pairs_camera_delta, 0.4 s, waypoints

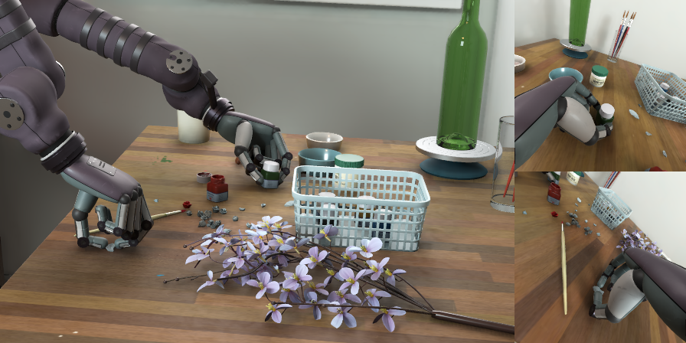R -203 114 1211, 1 95 30, 100 -3 6, 1, tips 16 27 121, 17 51 122, 7 35 72, -9 34 63, -22 33 57. L 20 11 1493, 22 83 -51, -95 6 -32, 8, tips 18 -26 139, 14 -60 140, 7 -38 66, -9 -36 57, -23 -36 52. Camera 473, 4 -95 -30

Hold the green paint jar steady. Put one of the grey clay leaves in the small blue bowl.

R: position x=-1 y=-1 z=+0 rotation rx=+0.1 ry=+0.1 rz=+0.3 grip=-1 thumb thumb_x=+0 thumb_y=+1 thumb_z=+0 index index_x=+0 index_y=-4 index_z=-1 middle middle_x=+0 middle_y=+1 middle_z=-1 ring ring_x=+0 ring_y=+0 ring_z=+0 little little_x=+0 little_y=+0 little_z=+0 | L: position x=+0 y=+0 z=+0 grip=-8 thumb thumb_x=-2 thumb_y=-29 thumb_z=-10 index index_x=+6 index_y=+30 index_z=-14 middle middle_x=+0 middle_y=+0 middle_z=+0 ring ring_x=+0 ring_y=+0 ring_z=+0 little little_x=+0 little_y=+0 little_z=+0
